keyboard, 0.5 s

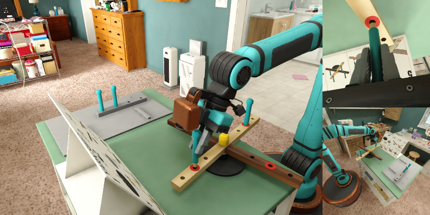R 85 409 513, -37 90 -22, 51 0 -86, 17. Camera 555, -1 48 88, 100 3 0

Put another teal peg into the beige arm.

> f12 w1 x17
